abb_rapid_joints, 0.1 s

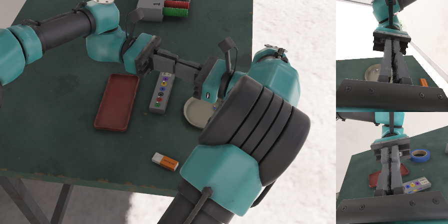R joints 20 47 75 73 82 54, 700 -285 155, 29 96 2, 96 -29 -1, 4. L joints -21 76 38 75 80 73, 708 -260 162, -29 -96 2, -96 29 0, 8. Camera 68 -380 804, 61 13 -78, 17 -99 -3
T_ROB_R: MoveAbsJ [19.7,47.0,74.5,73.4,82.1,53.6], vmax, fine, tool0;
T_ROB_R: g_MoveTo 3.5;
T_ROB_L: MoveAbsJ [-21.2,76.5,38.2,74.8,79.8,73.4], vmax, fine, tool0;
T_ROB_L: g_MoveTo 7.7;

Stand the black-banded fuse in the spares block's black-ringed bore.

T_ROB_R: g_MoveTo 0.4;
T_ROB_L: g_MoveTo 0.0;
